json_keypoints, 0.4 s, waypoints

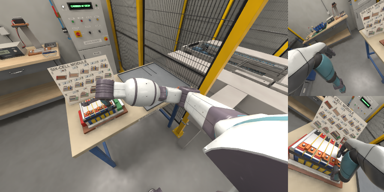R 644 -17 112, 2 -3 -100, 100 3 2, 21, tips 24 29 133, 25 86 135, 9 55 84. L 456 519 330, 1 0 -100, -94 -34 0, 119, tips 21 14 152, 30 -130 154, 6 -130 154. Base. Head -28 46. Camera 169 -38 617, 61 -33 -72, -47 -88 0
{"right": {"points": [641.3, -13.6, 231.7, 623.3, -17.5, 111.3, 664.7, -16.4, 112.2], "thumb": [23.9, 28.9, 133.3], "index": [25.3, 86.5, 134.7], "middle": [8.7, 54.8, 83.7]}, "left": {"points": [455.4, 519.4, 449.6, 390.9, 495.1, 329.3, 521.4, 542.7, 330.0], "thumb": [21.4, 13.5, 151.9], "index": [29.9, -129.6, 153.6], "middle": [5.8, -130.1, 154.5]}, "base": [0.0, 0.0, 0.000], "head": [-0.488, 0.802]}

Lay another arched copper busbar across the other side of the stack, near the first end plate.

{"right": {"points": [641.4, -13.5, 232.1, 624.3, -17.4, 111.7, 663.9, -16.3, 112.6], "thumb": [24.0, 30.2, 133.3], "index": [25.5, 86.4, 135.3], "middle": [8.7, 54.6, 92.4]}, "left": {"thumb": [21.3, 13.5, 151.9], "index": [30.0, -129.5, 153.6]}, "base": [0.1, 0.1, 0.000]}
